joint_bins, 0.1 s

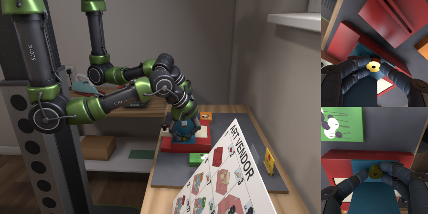R joints -16 -8 115 4 -65 -167, 456 -78 79, -3 22 -98, -99 -12 0, 20, tips 0 -19 144, 12 18 145, -12 18 146. L joints -22 -10 116 -25 -73 -122, 458 96 79, 12 -20 -97, 85 52 0, 15, tips 0 17 143, 12 -15 145, -12 -15 145. Torso joints 730. Base. Camera 479 -817 506, -13 91 -39, 99 12 -5

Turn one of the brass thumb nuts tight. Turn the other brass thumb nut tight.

120 126 130 98 125 171 0 128 134 124 128 123 126 128 123 125 138 128 129 156 141 86 0 128 129 129 128 128 128 128 127 129 128 128 128 128
